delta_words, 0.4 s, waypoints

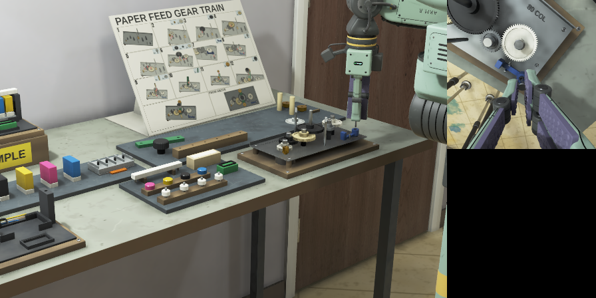R 300 484 1586, 0 100 -1, 28 1 96, 8. Base. Camera 570, 0 34 94, 100 -1 0

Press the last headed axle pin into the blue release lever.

R down 7 close 8
